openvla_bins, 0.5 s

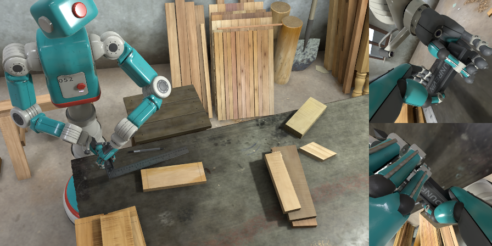R -266 94 1368, 95 1 31, -24 64 73, 0, tips 10 33 78, 14 33 82, 3 25 77, -7 26 78, -18 30 72. L -273 137 1329, -2 72 70, 92 -26 29, 27, tips 10 -11 82, 14 -49 83, 3 -49 83, -8 -50 81, -18 -49 73. Camera 1213, 5 -63 -78

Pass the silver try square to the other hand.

128 128 128 128 128 128 0 128 128 128 128 127 128 128 128 128 128 128 127 128 128 128 128 128 128 128 128 128 37 133 98 106 127 145 119 128 135 124 129 135 126 128 128 128
